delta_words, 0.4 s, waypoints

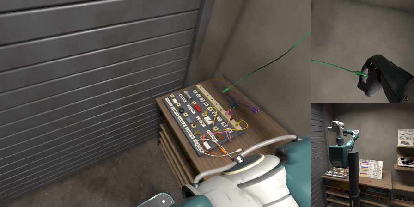R 480 57 422, 81 46 -37, 41 0 91, 2, tips 17 34 107, 19 56 108, 6 45 62, -11 43 55, -22 42 51. Base. Head -25 52. Camera 1593, 0 79 62, 100 0 0

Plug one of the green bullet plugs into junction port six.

R right 89 down 56 near 28 tipaway 0 close 1t501509495i501491495m500499501r500500500l500500500 B500500500 E500500
